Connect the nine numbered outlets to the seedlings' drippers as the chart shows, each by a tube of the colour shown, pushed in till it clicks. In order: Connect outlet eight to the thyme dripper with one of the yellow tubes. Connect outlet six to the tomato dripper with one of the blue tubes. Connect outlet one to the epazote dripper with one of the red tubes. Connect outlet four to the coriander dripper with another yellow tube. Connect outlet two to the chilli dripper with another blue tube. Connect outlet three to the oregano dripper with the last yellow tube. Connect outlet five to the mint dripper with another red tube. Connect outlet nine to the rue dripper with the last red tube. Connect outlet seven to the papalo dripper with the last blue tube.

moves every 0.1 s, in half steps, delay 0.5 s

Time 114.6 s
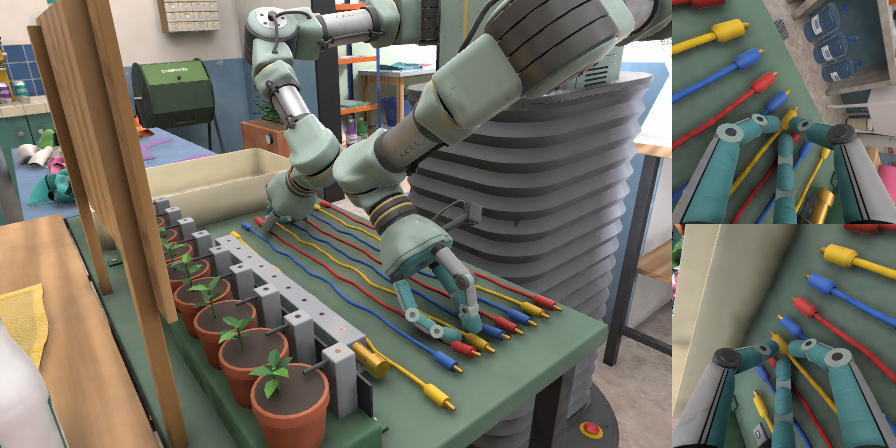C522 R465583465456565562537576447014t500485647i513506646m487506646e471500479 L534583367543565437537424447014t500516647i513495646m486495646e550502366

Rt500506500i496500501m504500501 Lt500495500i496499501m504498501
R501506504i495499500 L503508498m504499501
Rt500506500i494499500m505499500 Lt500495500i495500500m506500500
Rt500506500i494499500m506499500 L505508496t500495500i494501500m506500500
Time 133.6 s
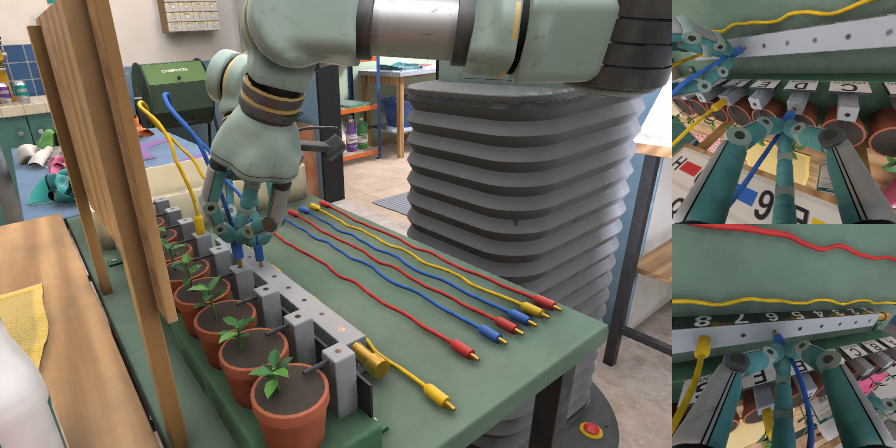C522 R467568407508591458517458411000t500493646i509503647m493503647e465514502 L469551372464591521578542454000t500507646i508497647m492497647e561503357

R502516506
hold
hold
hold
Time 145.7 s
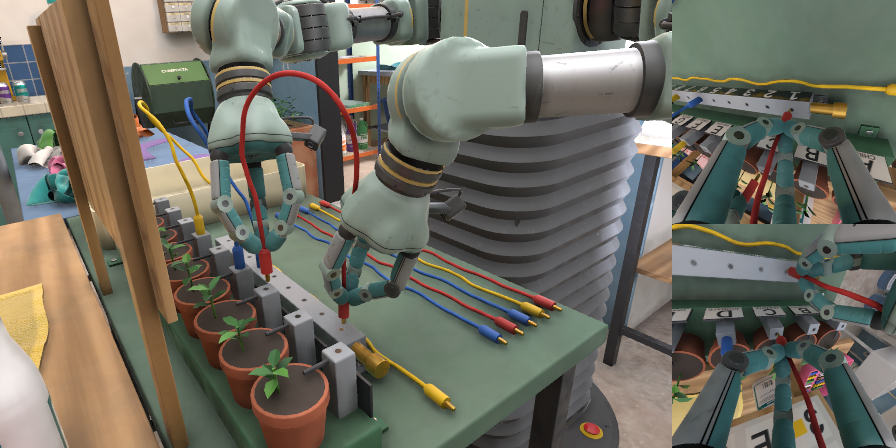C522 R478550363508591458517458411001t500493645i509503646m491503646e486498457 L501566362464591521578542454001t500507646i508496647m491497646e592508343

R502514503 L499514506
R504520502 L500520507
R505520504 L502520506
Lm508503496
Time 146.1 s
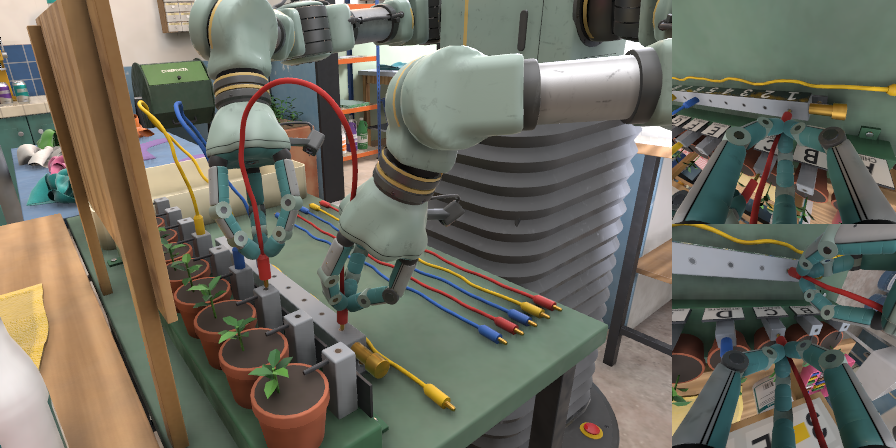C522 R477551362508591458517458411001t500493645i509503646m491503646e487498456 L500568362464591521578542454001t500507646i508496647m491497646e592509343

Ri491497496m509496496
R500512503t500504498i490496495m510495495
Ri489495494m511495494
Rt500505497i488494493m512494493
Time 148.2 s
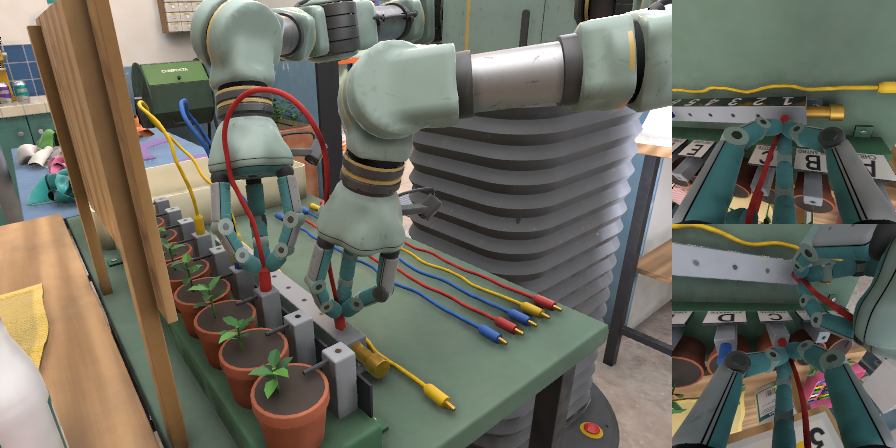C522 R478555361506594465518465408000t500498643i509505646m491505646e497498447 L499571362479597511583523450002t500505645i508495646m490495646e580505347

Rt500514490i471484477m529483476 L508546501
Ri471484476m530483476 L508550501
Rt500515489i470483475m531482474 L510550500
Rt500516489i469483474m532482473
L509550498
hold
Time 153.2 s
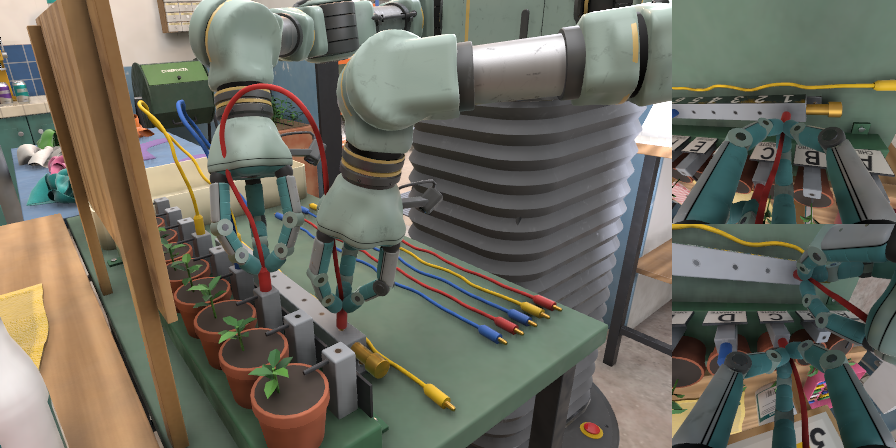C522 R477555361506594465518465408000t500499642i509505646m491505646e497498447 L499569362480597511584522450001t500507646i507495647m491495648e580504347

L504548499
L504552499
L504556499
hold
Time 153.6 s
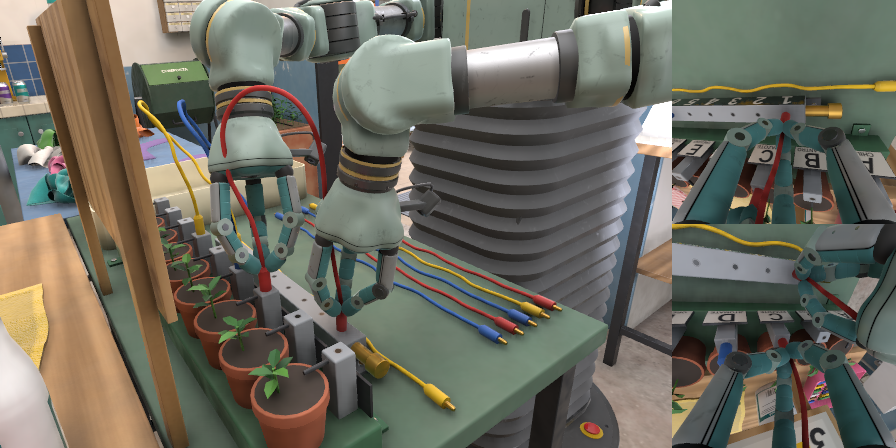C522 R477555361506594465518465408000t500499642i509505646m491505646e497498447 L499571362481598511584522450002t500506646i507495648m491494648e579505347

hold
hold
R502510503t500513490i471483476m530482475 L503520500t500498499i491507495m510508495
R503488508t500504497i482489487m519489487 L503490500t500502500i497504497m505505497
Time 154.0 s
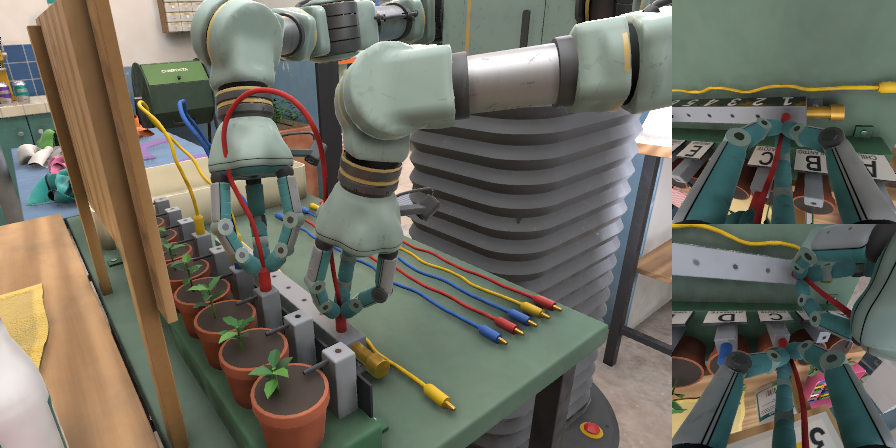C522 R477555361506594465518465408000t500499642i509505646m491505646e498498447 L499571362480597511584522450002t500506645i508494647m491493647e579506347

R506482521t500491502i497498497m503498497 L510482497t500508501i503500499m498501499
R513480538t500486504i504503500m496503500 L521482494t500509502i506498500m496499500
R532478559t500485505i504504501m495504501 L531482494t500509502i505497500m494499500
R554474575t500491504m495503501 L533480498t500504501i504499500
R576464588505496504500t500497501m498501501 L526472501495504496500i502500500m498500500
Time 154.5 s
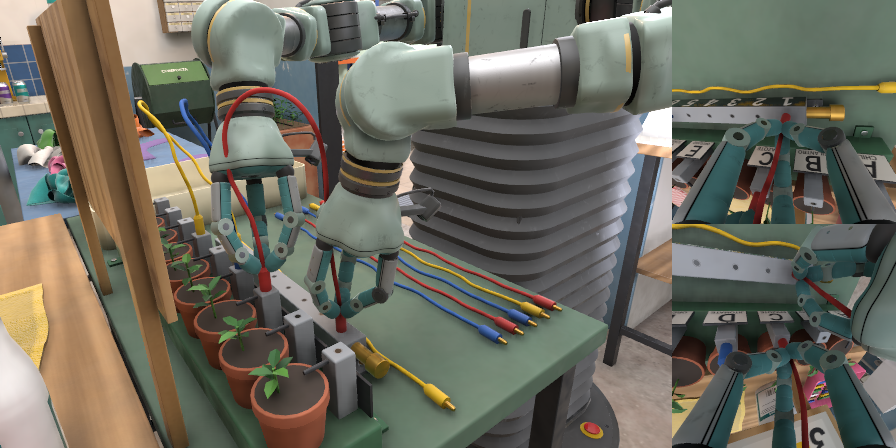C522 R478555361506594465518465408000t500499642i509505646m491505646e498498447 L499571362480597511584522450002t500506645i508494647m491493647e579506347

R589454598514492505500 L518466501491508492500i500501500
R579448615520488507500t500501500 L516464498488512487500i499501500
R556452638526486508500 L516466495485514484500i499500500
R521468657527484510500 L522478489484516482500
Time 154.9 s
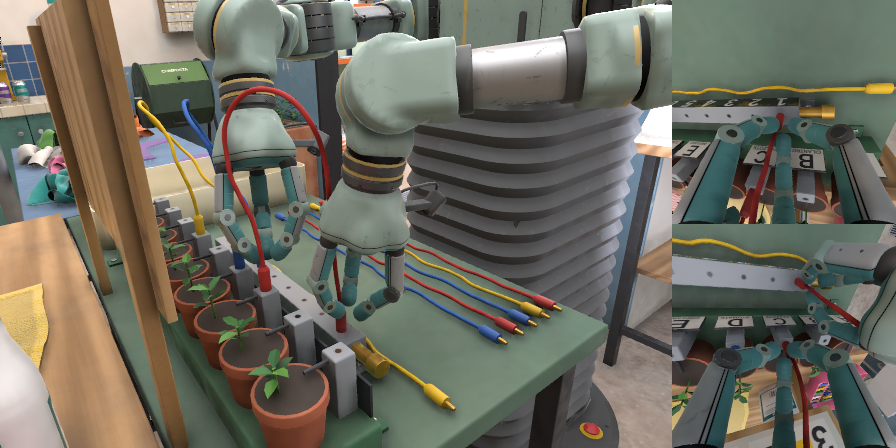C522 R479553366506594467518467407013t500485646i512507646m488507646e489497454 L501569361483598511584521450014t500515647i513492647m487493646e581504346

R492484666527482510500 L524486485484516482500
R460504663527482510500 L524496479485516484500
R437516655527484510500 L524502475485516484500
R421528647529484508500 L521504472485516484500
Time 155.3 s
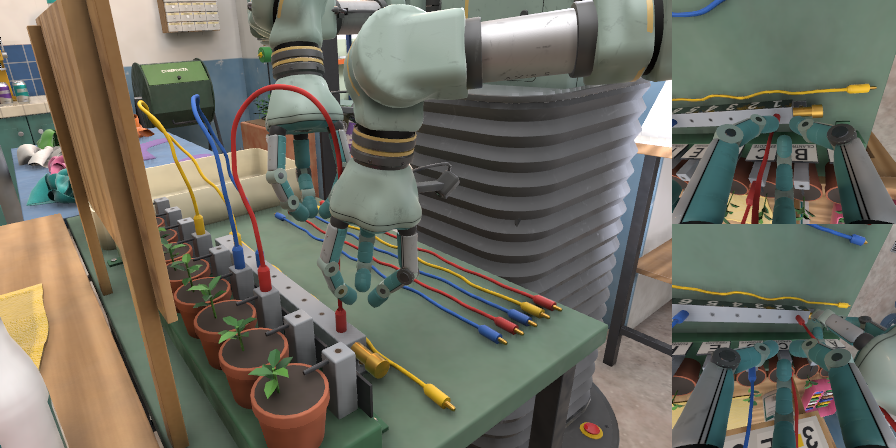C522 R492546381504596473522473406015t500484647i513508647m486508647e479491466 L505565360487599507583515446016t500516647i514493647m486493646e582500345

R411536642528484511500 L521506472484516482500
R409542639528484511500 L523508470484516482500
R407546635528484511500 L523510470484516482500
R407554630528484511500 L524510469484516482500
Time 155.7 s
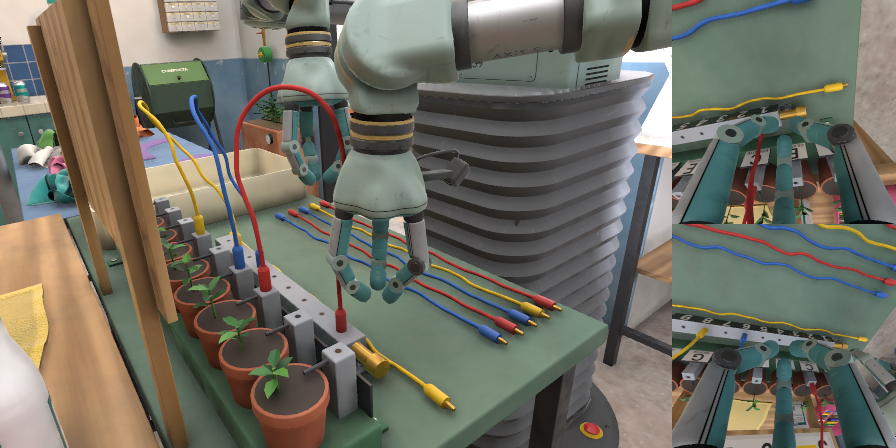C522 R490544407500599487532488406015t500485647i513508647m486508647e471483480 L509563357497600499578502438016t500516647i513492647m486493646e580494346

R405560619531482512500 L524512469482516483500
R403564588530482513500 L524514469481518482500
R401566552530482513500 L522516473481518482500
R417562513527484512500 L517512480484516482500
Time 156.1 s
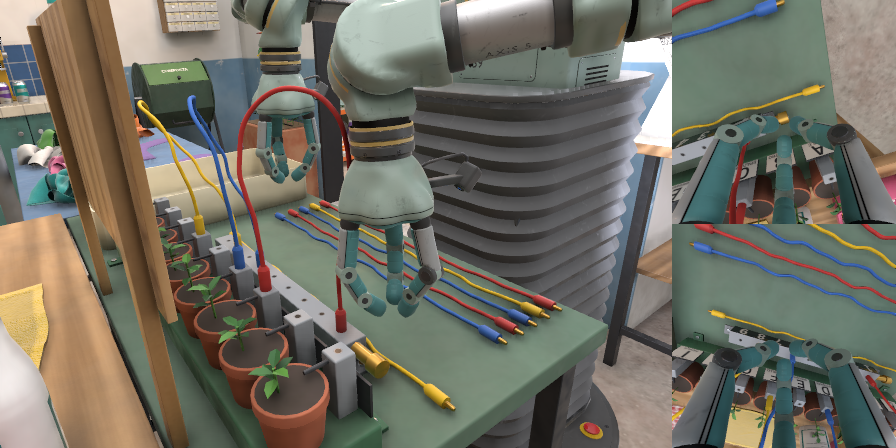C522 R476550430495600502540504408015t500485647i513508647m486508647e466481495 L512564352506599491572490431016t500516647i513492647m486493646e578492347

R436554488523486510500 L512510486486514485500
R462536483516490508500 L507506492490508490500
hold
R495504496
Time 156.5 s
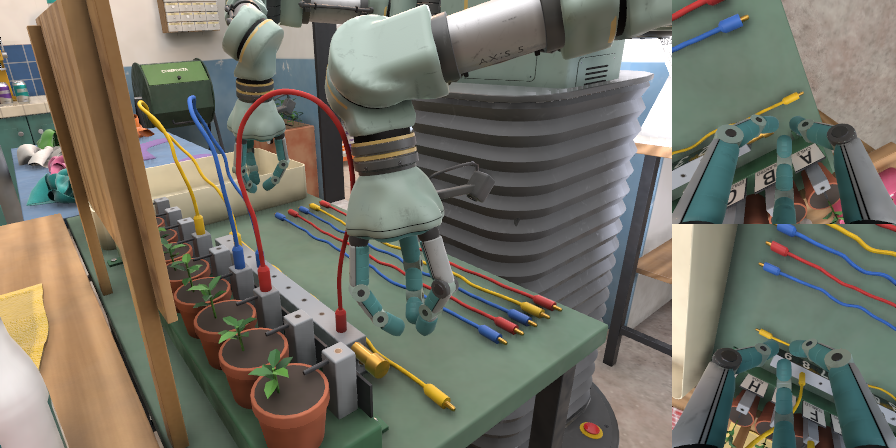C522 R461560448488598517548521415015t500485647i513508647m486508647e463482505 L516566347514597481564477427016t500516647i513492647m486493646e576490348

hold
hold
hold
hold
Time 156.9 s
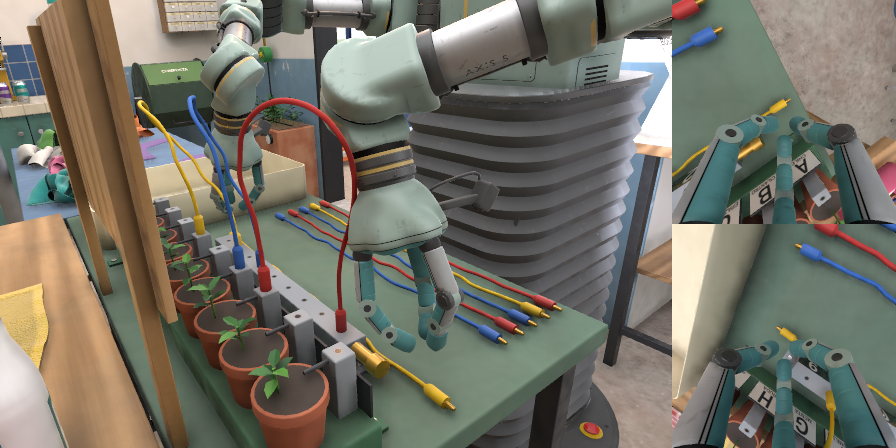C522 R450568447482594528552533422015t500485647i513508647m486508647e465485497 L518568344520594473556466424016t500516647i513492647m486493646e572489350

hold
R503498500
R502498499
hold
hold
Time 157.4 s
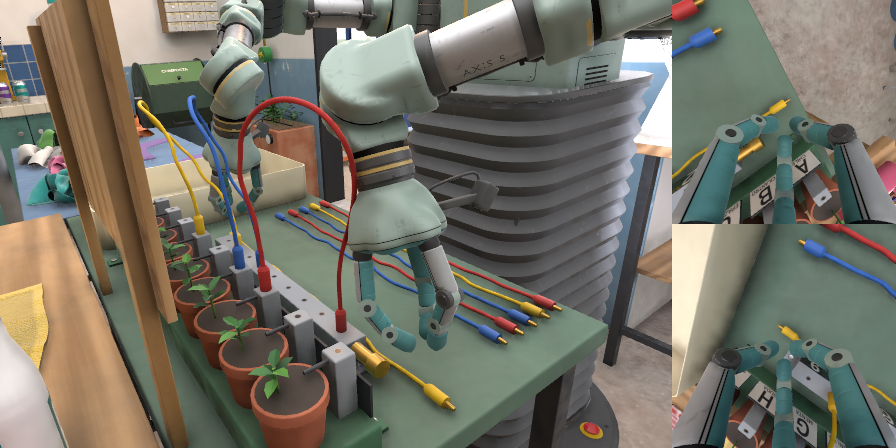C522 R449568447481594528553534422015t500485647i513508647m486508647e465486496 L518568344520594472556466425016t500516647i513492647m486493646e572489350

hold
hold
R497512512t500496500i503502500m497502500 L511512494500502500500t500503500i503498500m497498500
R492528523 L519528488500504500500e505516496
R489546528500498500500 L525546484500508500500
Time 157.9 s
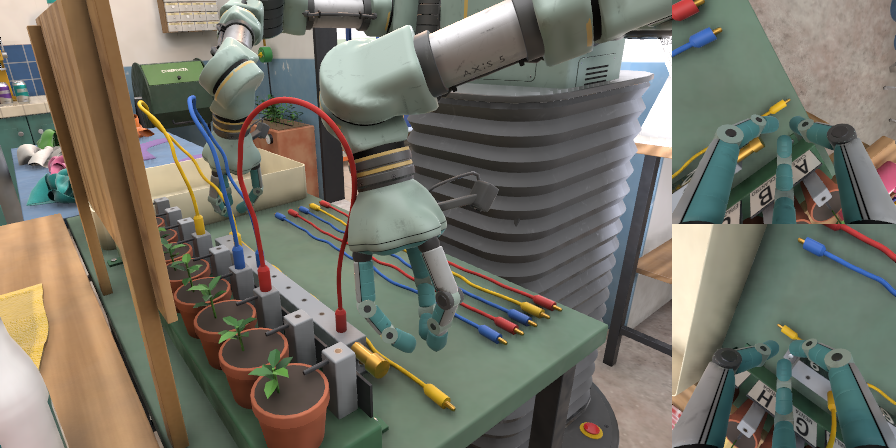C522 R449568447481594528553534422015t500485647i513508647m486508647e465486495 L518568344520594472556466425016t500516647i513492647m486493646e572489350

R489554526 L522554486500508500500m499499500
R492554519 L516554491
R495550514 L511550494
R499540508 L506538498
R502530506 L506528501
R509518508 L510516507
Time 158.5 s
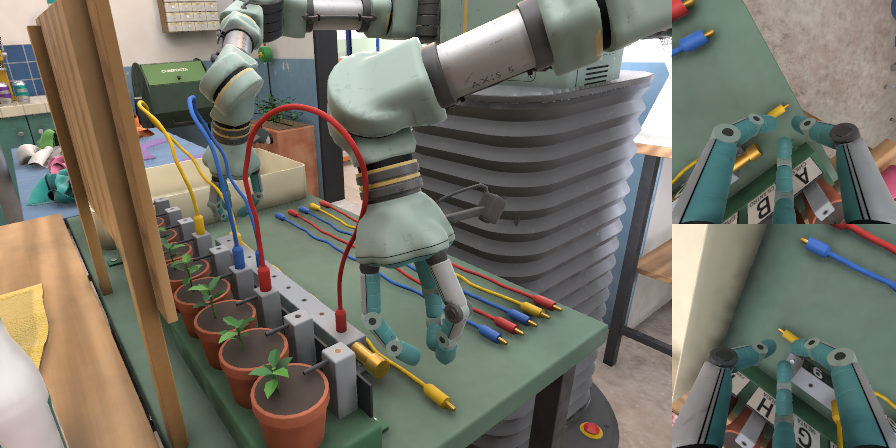C522 R448572449481594528553534422021t500481647i516509647m484509647e464488497 L520572342520594472555466424021t500519647i516491647m484491646e573491349

R517508512 L518508514
R526500518 L530500523
R538500524i501500500 L538498531
R545498526m500501500 L543498538
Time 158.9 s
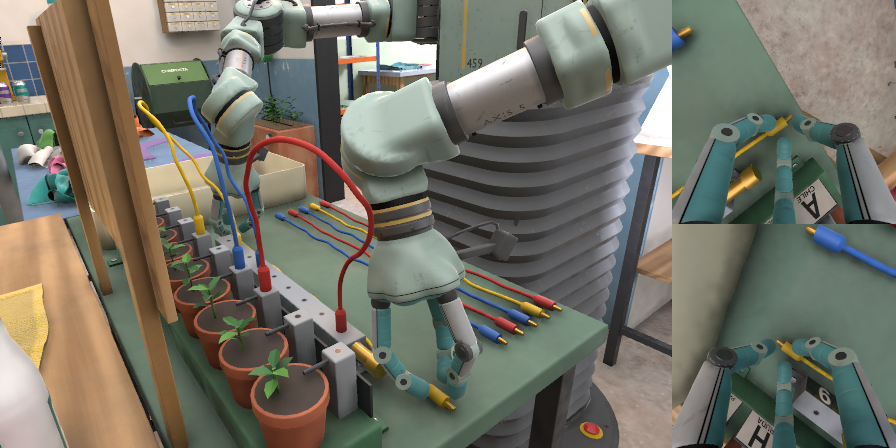C522 R447581451481594528553534423022t500481647i516510647m483510647e464494498 L522581341519594472553466422022t500519647i516490647m483491646e574496349

R548498527 L543498540i501500500
R544498522 L536498538i502500501
R536498515m500502500 L527496532
R524492509i501501501 L518490521i502499501
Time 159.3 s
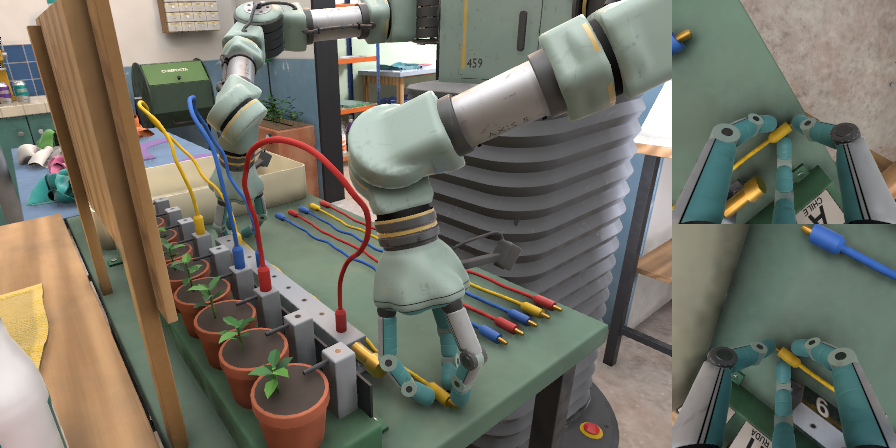C522 R449583452480594528553534423021t500481647i515509646m483509647e464495499 L524583342519594472553466422021t500519647i515491646m483491646e576497348

R512484506 L508484511
R505472504 L504474505i500499500
R501466502m500499500 L501466502
R501472502m500499500 L501470502
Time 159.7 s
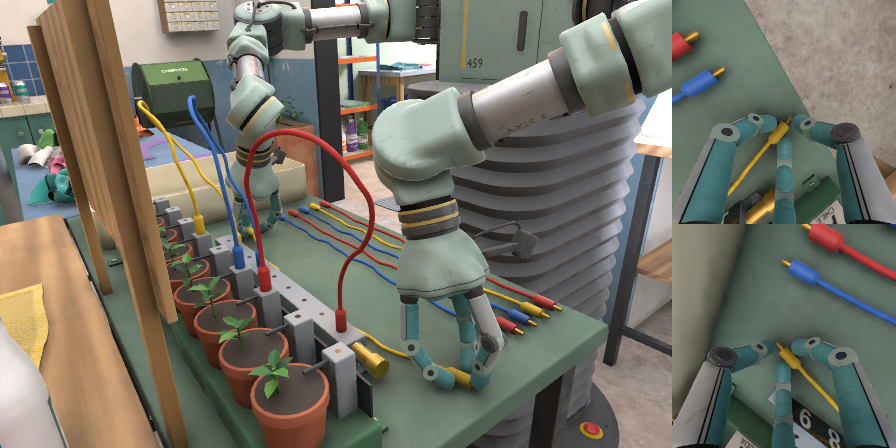C522 R456583456480594528553534423022t500481647i516509646m483509647e463495502 L530583348519594471553466422021t500519647i516491646m483491646e580497346

Ri500500499
hold
hold
hold
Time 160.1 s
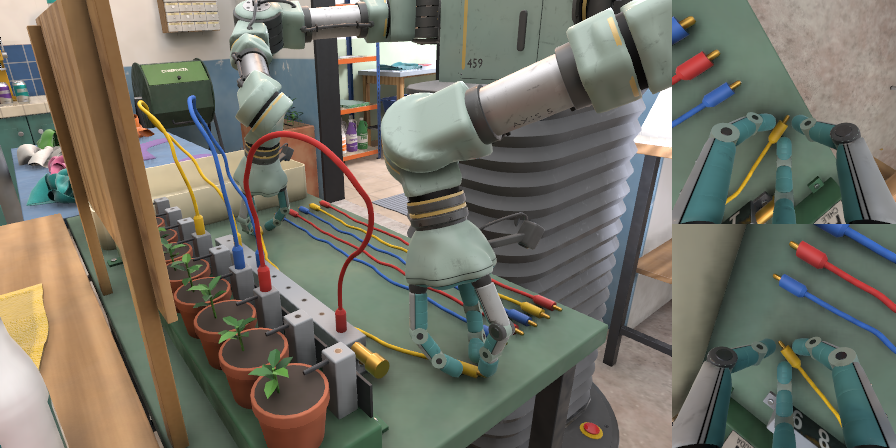C522 R458581457480594528553534423023t500481647i517510647m483510647e463494503 L532581350519594472553466422022t500519647i517490647m484491646e581496346

R505490486513506508500t500503499i498498499m503498499 L487492510489490488500t500497499i496502498m503501499
R508484471526510515500t500511495i487493494m513493493 L474488519477480480500t500489495i486508492m513507493
R512480456540516523500t500502499i498499499m502499499 L460486527466470468500t500497499i496502498m503502499
R512484453546518528500t500510496i488493494m512493494 L458488527461464464500t500490495i487507493m512507493
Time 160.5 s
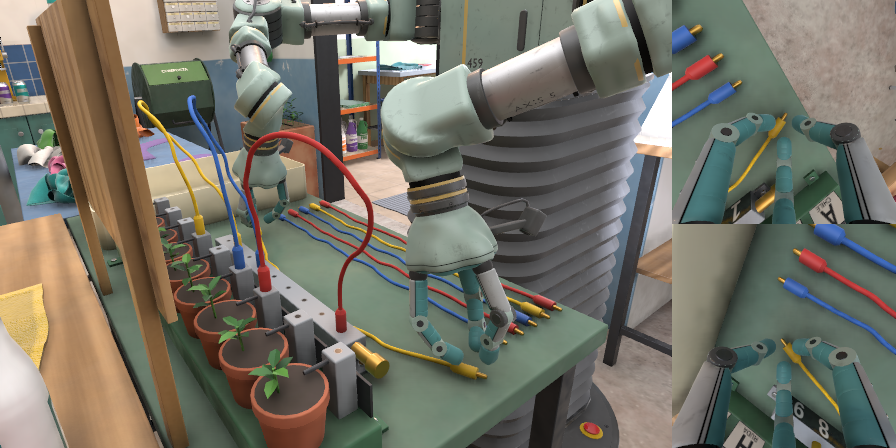C522 R458578457480594528553534423023t500481647i517510647m483510647e463492503 L532578350519594472553466422022t500519647i517490647m484491646e581493345

R512488453545520526500t500497503i504502504m496502504 L458494527462464466500t500504503i505497504m495498504
R514494455539516526500t500504499i495497498m505497498 L460498527464468469500t500497499i496502499m504502498
R510496467528512517500t500495503i506503504m494504504 L473500520476478481500t500506503i507496504m494496504
L485498514i505498503
Ri505503503 L496498505495496496500t500504502
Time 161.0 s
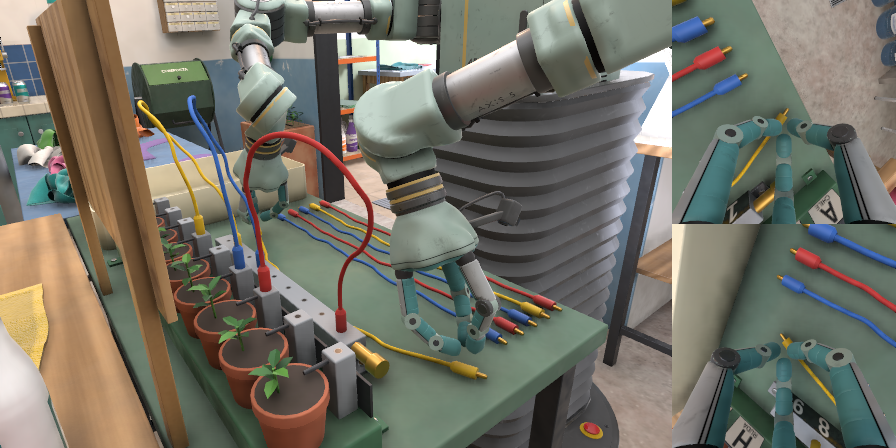C522 R459577454477589539548545425007t500488644i510506643m491505643e466490493 L530577352530589465555454430006t500512644i509495642m491495643e571493350

L501498504
hold
hold
R501498502
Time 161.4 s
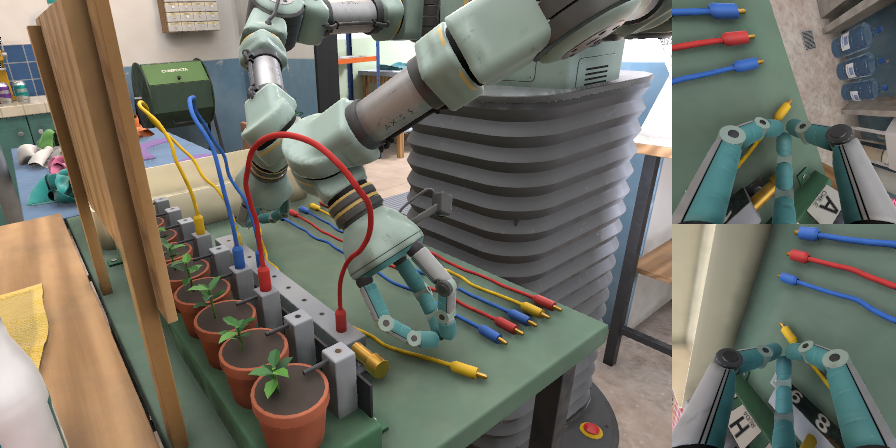C522 R460575447470574560533567434004t500489645i509505644m492505644e476492470 L524576355552574457556433452005t500512644i508495644m492495643e551495365

R502498503 L504498499
R500508513505496504500 L512504493495504496500
R497520522510492507500 L522512486491508492500
R495534526514488509500 L524526485488510487500
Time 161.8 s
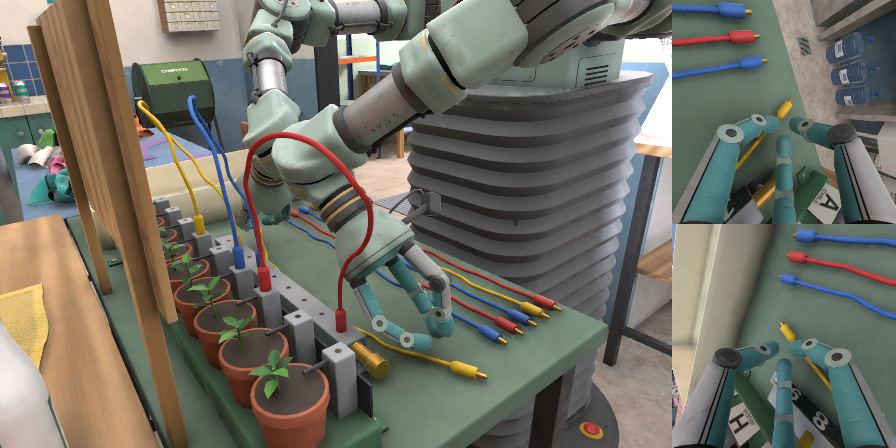C522 R461575446470572563531569435014t500485647i513507647m487508646e478492468 L523576356554572456556431454015t500516646i513493647m487492646e549495367

R497540522514490509500 L519534488488510487500
R496538515510492507500 L512536493
R500534510 L508530497
L504518499499502498500
R502510503 L503508500
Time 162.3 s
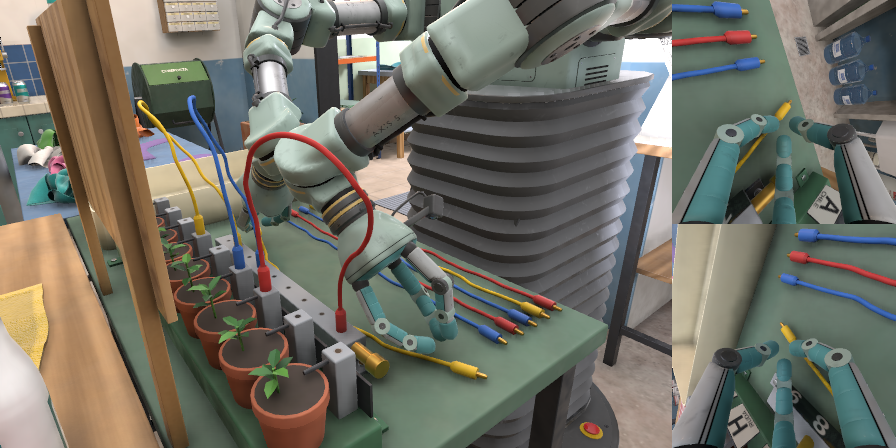C522 R460576447469571563532570436014t500485647i513508647m487508646e478493468 L524577355554571455555430454015t500516646i513493647m487492646e549496367

Li500498500
Ri501503501 Lm500498501
Rm500503501 Li500496501
Ri501504501m500504501 Lm500497502
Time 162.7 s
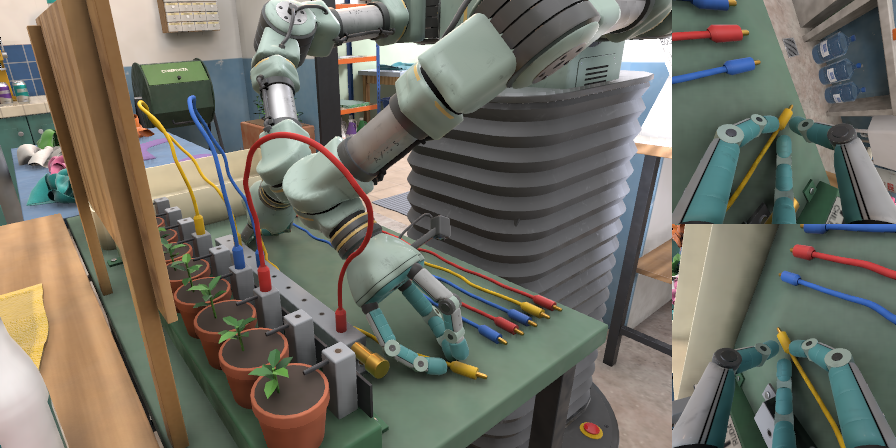C522 R459582450463565566531576443014t500485647i513508647m487508646e480499465 L527582353556565449548424456015t500516646i513493647m487492646e547500369

Rt500505500i496501501m504501501 Lt500495500i496499501m503499501
Ri496500501m504500501 Li496500501m504500501
Rt500505500m504500501 Lt500495500i496500500m504500500
Rt500506499i495500500m505500500 Lt500495500i495500500m504500500
Rt500500499i500502500m505499500 Lt500501500i499498500m505501500
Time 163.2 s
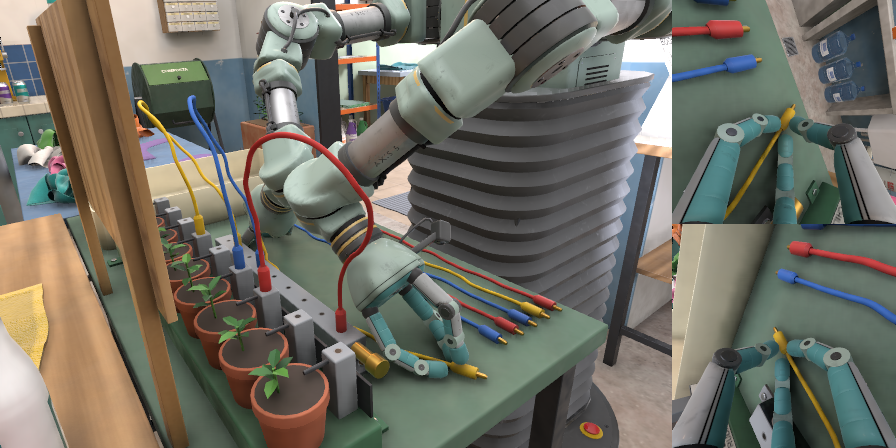C522 R459584450462564566531577444013t500485647i513505646m487505646e480500465 L526584353556565448547424456013t500516646i513495646m487495646e547501369

Rt500500499m506499500 Lt500501499
Rm506499499 Lt500501499m505501500
Rt500502500i498501500m503500499 Lt500494498i493501497m506502497
Rt500507497i491498496m508497495 Lt500493497i491502496m508502495
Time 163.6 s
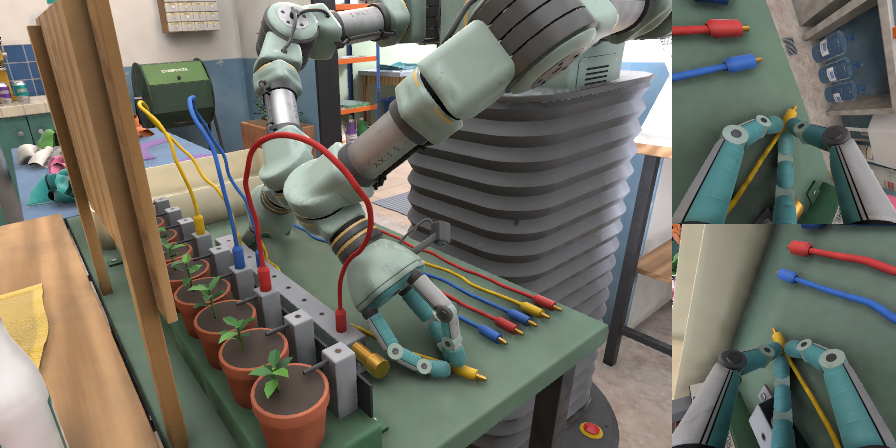C522 R459584450462564566531577444006t500489647i510503647m490503647e480500465 L526584353556565448547424456006t500511647i510496646m490496646e547501369

hold
Rm509497495 Lm507502496
Lt500495498
Ri492498497
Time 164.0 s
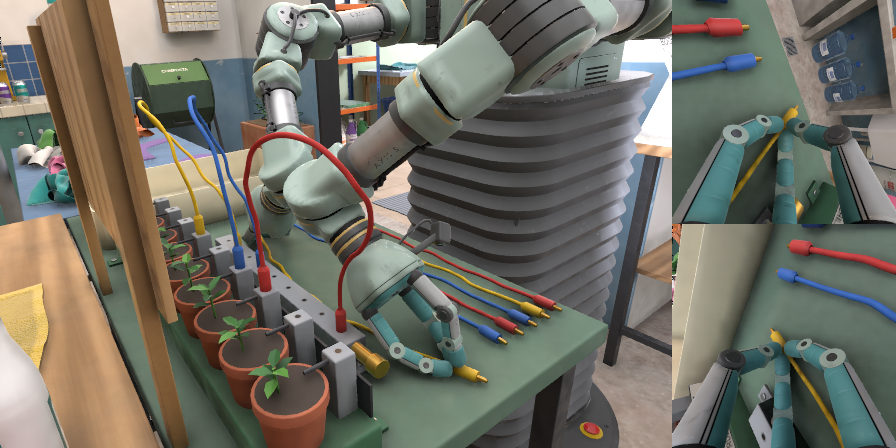C522 R459584450462564566531577444005t500488647i511503646m492502647e480500465 L526584353556565448547424456005t500512646i511497646m492498647e547501369

hold
hold
R500482503492502496500 L501474502505498506500
R500462503481504492500 L503446500512496516500
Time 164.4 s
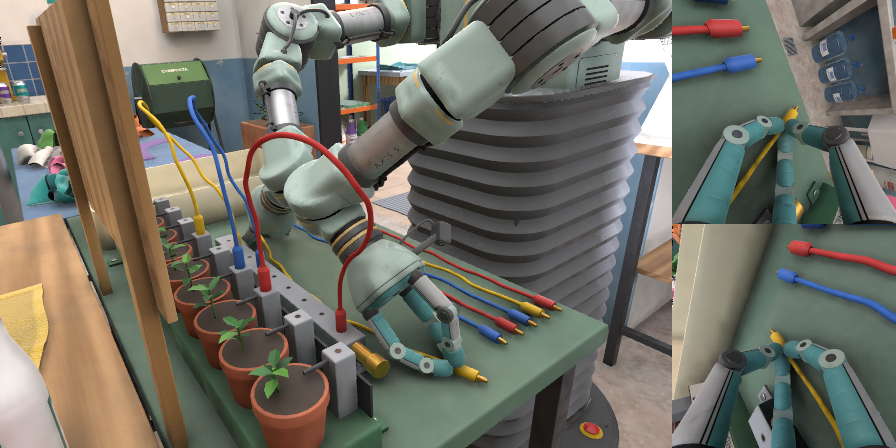C522 R459584450462564566531577444003t500490646i509503646m493502647e480500465 L527584353556565448547424456003t500510646i509497646m492497646e547501369

R501436502465508486500 L503408500523494530500
R504420499451512482500 L504386502531492542500
R511412494440514477500 L504378502538490551500
R513416488434516475500 L501382502542490556500
R517422480431516474500 L498392501543490558500
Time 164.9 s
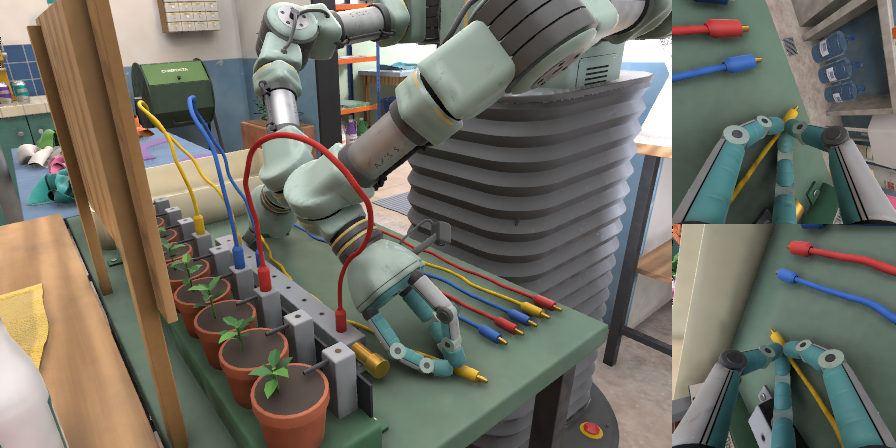C522 R459584450462565566532576444002t500490646i509503646m493502647e480500465 L527584353556565448547424456002t500509646i509497646m492497646e547501369

R521430472431516474500 L497402502543490558500
R528436461431516474500e471504612 L495412504543490558500
R537442452431516474500e479520598 L492420506544490559500
R546448438431516474500e484538582 L489428508544490559500e616524465
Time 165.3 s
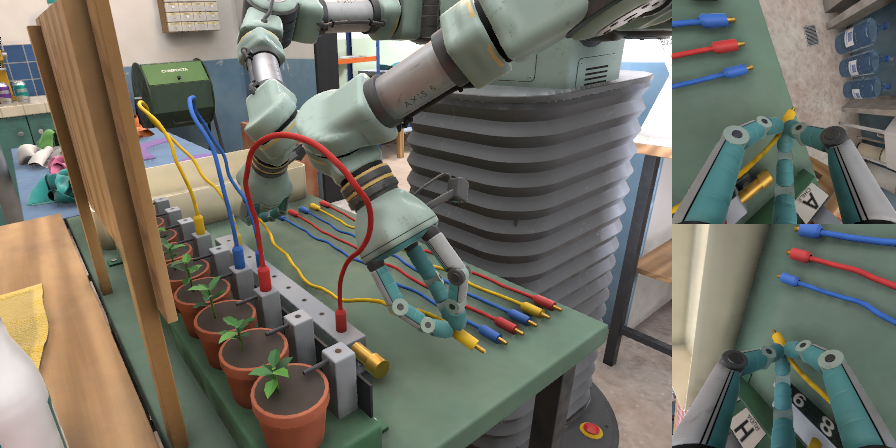C522 R460576450469578555534562430001t500492646i509503646m493502647e471489479 L526571353546578458560438449001t500508645i509496646m492497646e560488357

R556454425432516473500 L487436510544490559500
R567464407434514475500 L484448515543490558500
R575474391436514475500 L476462515540490553500
R575486373450510480500 L458478507531492542500
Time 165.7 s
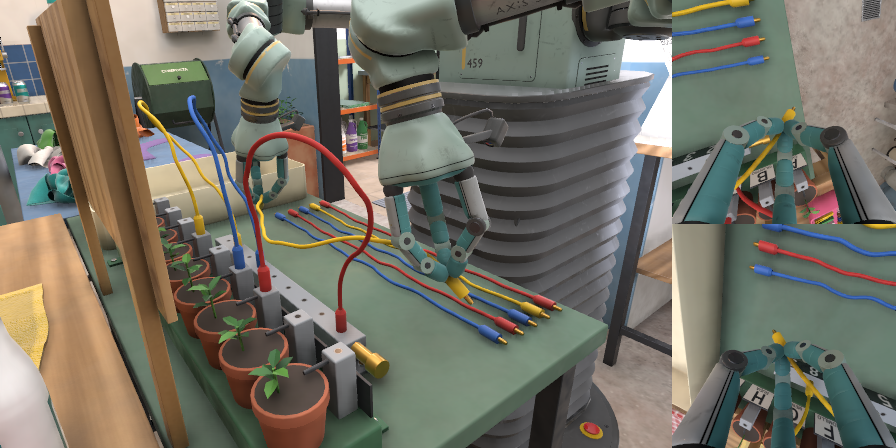C522 R463563444487597519533522408001t500492646i509503646m493502647e464486501 L525554354516597484578478442001t500508645i509497646m492497646e583483346

R567492362465508486500 L434488495522494529500
R545502356480504493500 L401498472512498516500
R523512360 L380508453
R498528384 L377520443
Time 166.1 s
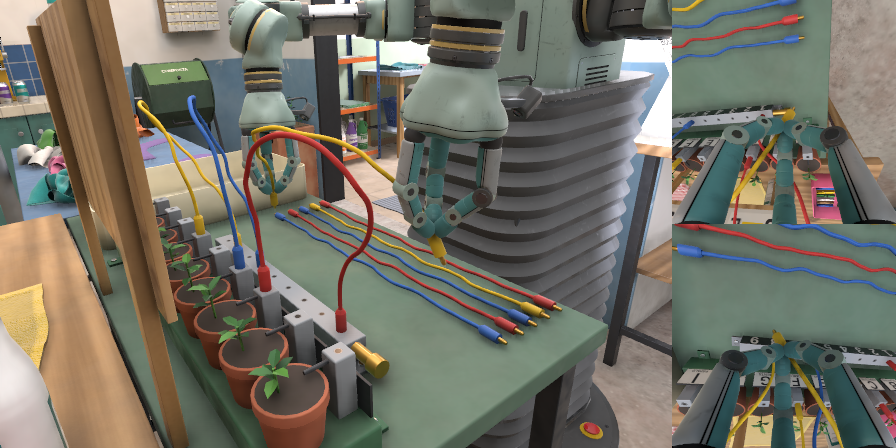C522 R472556432501598482525483405001t500492646i509503646m493502647e462492512 L522543356484598508582518446001t500508645i509497646m492497646e601487340

R483542415 L388528444
R480554450e521528452 L419536456
R484556475 L448536471
R491540492 L476528485
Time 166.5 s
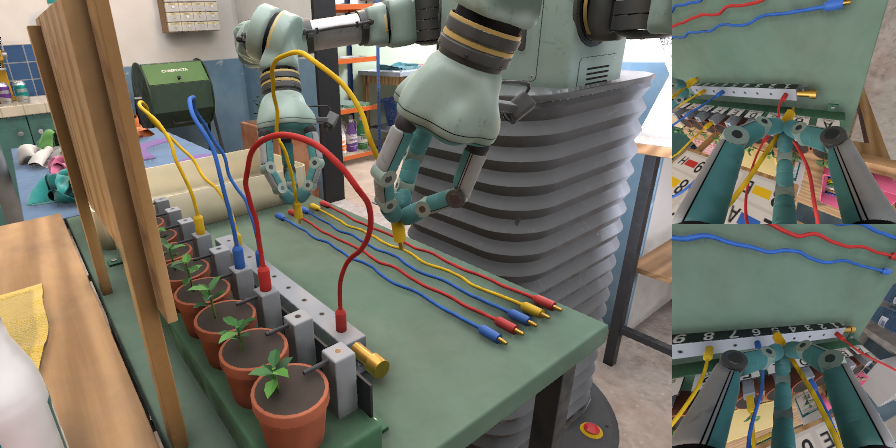C522 R483554410508591460517459410001t500492646i509503646m493502647e463502502 L513540356465591521578541453001t500508645i509497646m492497646e603493340

R497522500 L491514494
hold
L500498503498498501500
R500498503
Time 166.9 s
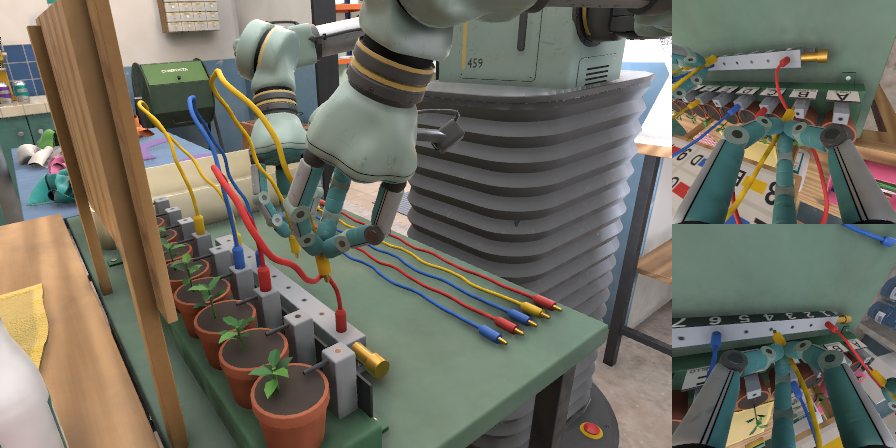C522 R481560393508591459517458411001t500492646i509503646m493502647e468506488 L494545347464591523578542454001t500508645i509497646m492497646e585495344

hold
hold
hold
hold
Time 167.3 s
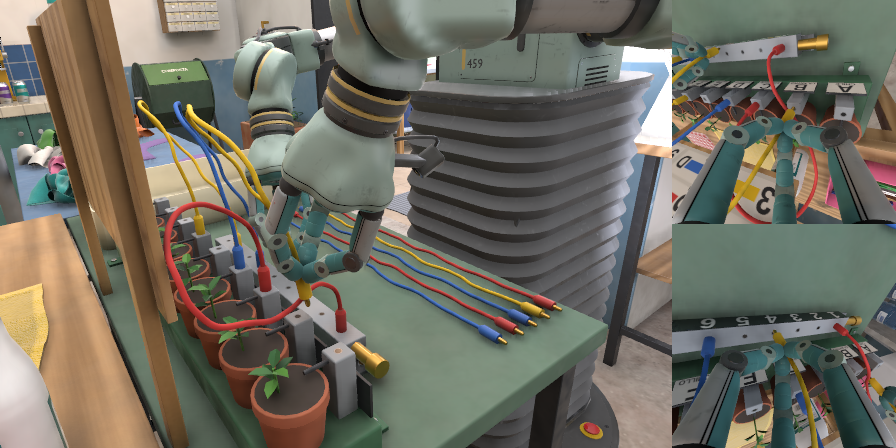C522 R480566392508591458517458411001t500492646i509503646m493502647e469509487 L491549344464591522578542453001t500508645i509497646m492497646e581497346

hold
R501496504 L501496504
R501494504
hold
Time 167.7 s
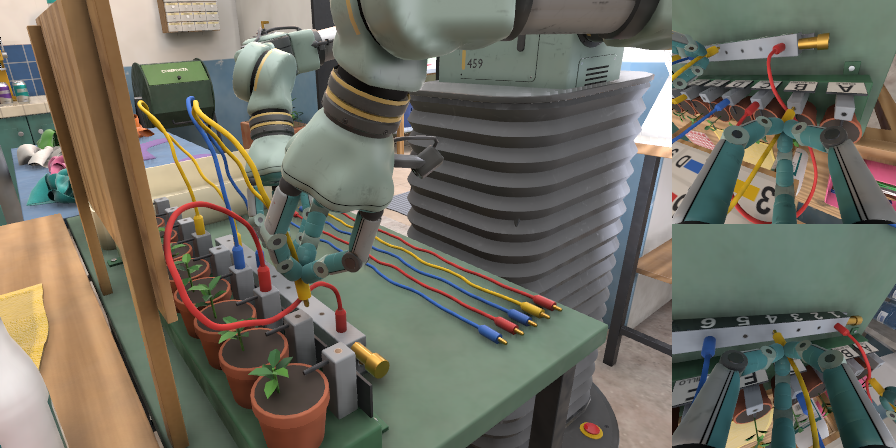C522 R480566392508591458517458411001t500492646i509503646m493502647e469509487 L490549345464591522578542454001t500508645i509497646m492497646e581497345

hold
hold
hold
R497500500 L497498502
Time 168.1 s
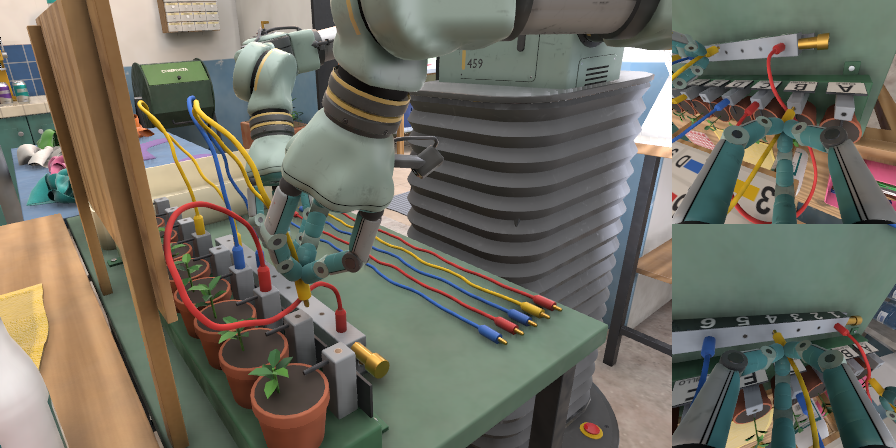C522 R480566392508591458517458411001t500492646i509503646m493502647e469509487 L490549345464591522578542454001t500508645i509497646m492497646e581497345

R496504495 L494502502
R495506494 L491504502
R494508492 L491506502
R495508494 L491506502
R496506495 L494506502
R499506496 L494506502
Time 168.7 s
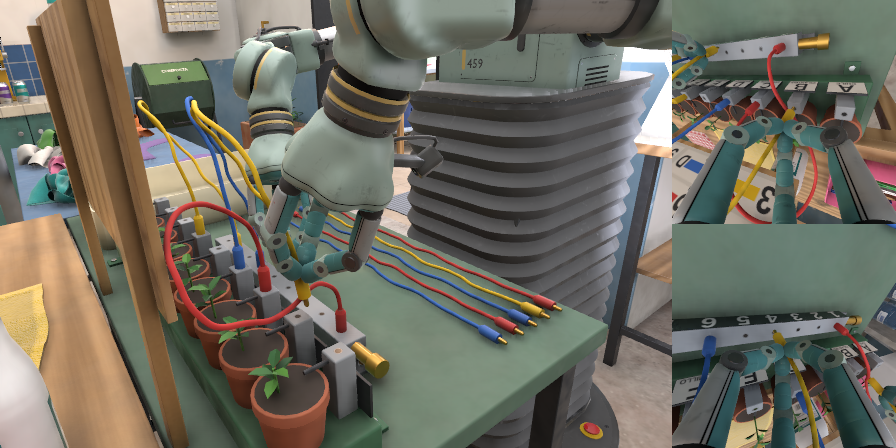C522 R480565392508591458517458411001t500492646i509503646m493502647e469509487 L490549345464591522578542454001t500508645i509497646m492497646e581497345

R498506497 L495506504
R500508500 L497508502
R501510504 L501510502
R504516512 L508514501
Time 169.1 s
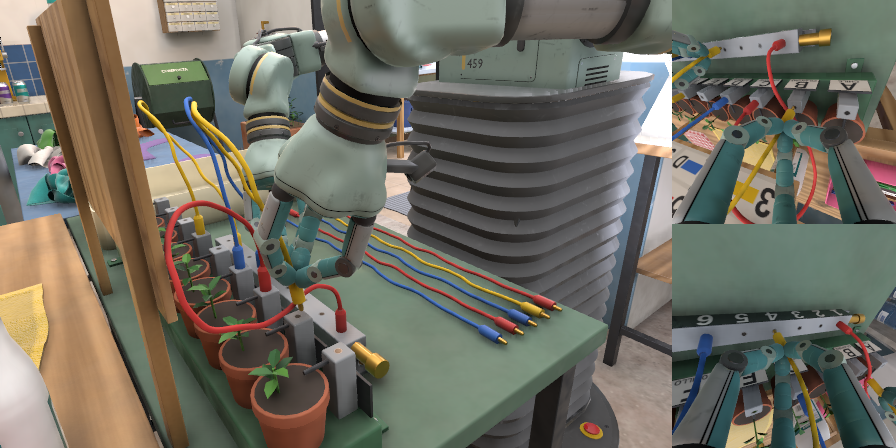C522 R479567390508591458517458411001t500492646i509503646m493502647e470509485 L489550344464591522578542454001t500508645i509497646m492497646e580497346

R506520515 L514520502
R506520515 L514520502
R504518512
hold
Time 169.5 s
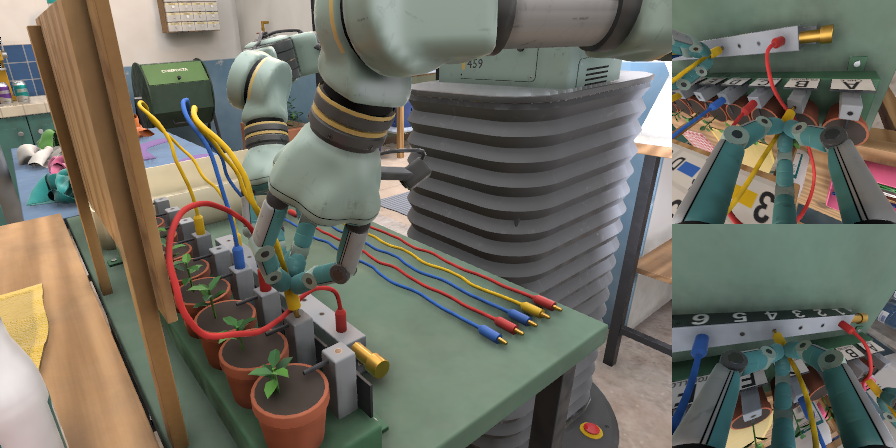C522 R478568389508591458517458411001t500492646i509503646m493502647e470510484 L488551344464591522578542454001t500508645i509497646m492497646e578498347

hold
hold
hold
hold
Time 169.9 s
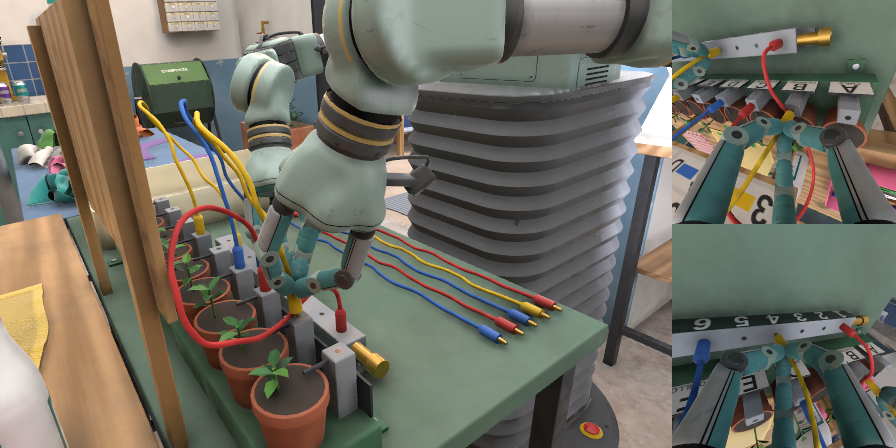C522 R479569390508590457517457412001t500493645i508505646m493504647e470512486 L489553344463590521578543454001t500507645i509495646m492496646e580499346

R500516503517500502500 L502514503493500488500
R500520503528500504500 L502518503486500475500
R501524502540500507500 L501522502482500466500
R501530502540502507500 L501526502480500463500
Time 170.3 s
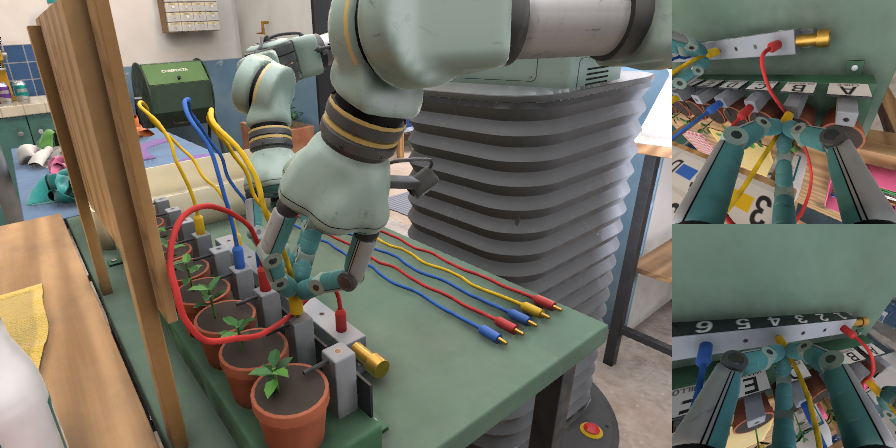C522 R479570391508590457517456412001t500493645i508505646m493504647e470512486 L489553344463590522578543454001t500507645i509495646m492496646e580500346

R500534503532502506500 L501532502484500472500
R498534504 L500532500
Rt500503499i490495496m510495495
R499500498499500498500t500504498i490495495 L497500500501500502500t500497499i491504496m510504496
